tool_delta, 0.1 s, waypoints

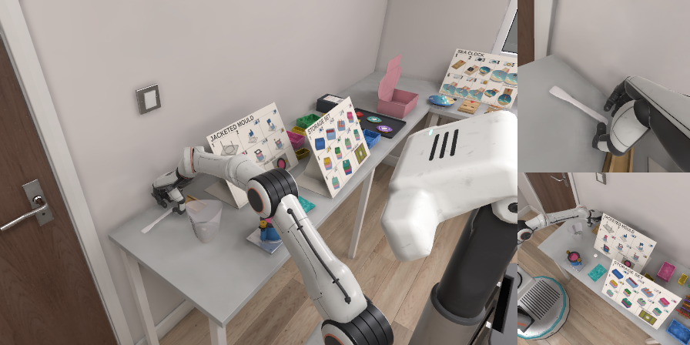R -327 873 1039, 0 100 0, -84 0 54, 17, tips 24 39 154, 24 94 157, 9 62 106, -14 57 94, -30 56 85. Base. Camera 879, 0 56 83, 100 -1 0

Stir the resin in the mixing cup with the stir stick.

R500500509500500501501t500500500i500500500m500500500r500501500l500500500 B500500500
